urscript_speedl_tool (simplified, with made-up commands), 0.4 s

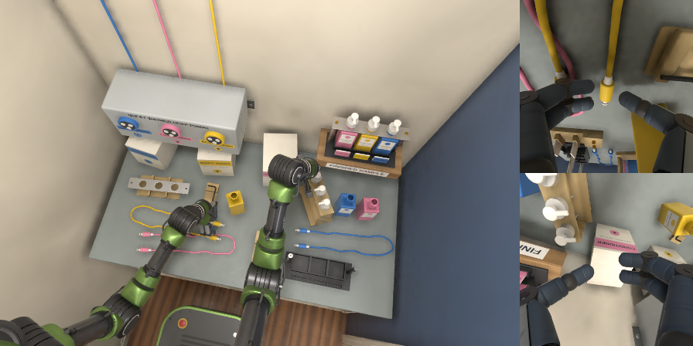R 117 1092 438, -7 97 23, -95 0 -30, 28, tips 0 -23 129, 12 22 131, -12 22 131. L -182 1353 344, 27 96 -9, 22 3 98, 27, tips 0 23 129, 12 -22 131, -12 -22 131. Base. Camera 2173, 0 93 38, 100 1 0

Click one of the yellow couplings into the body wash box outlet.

right: speedl(in_tool([0.000, 0.000, 0.000, 0.00, 0.00, 0.00]), a=5)
right: rq_move(198)
right: set_thumb([0.000, 0.000, 0.000])
right: set_index([0.000, 0.000, 0.000])
right: set_middle([0.000, 0.000, 0.000])
left: speedl(in_tool([0.007, 0.001, 0.030, 0.00, 0.00, 0.00]), a=5)
left: rq_move(199)
left: set_thumb([0.000, 0.000, 0.000])
left: set_index([0.000, 0.000, 0.000])
left: set_middle([0.000, 0.000, 0.000])
set_base([0.000, 0.000, 0.000])
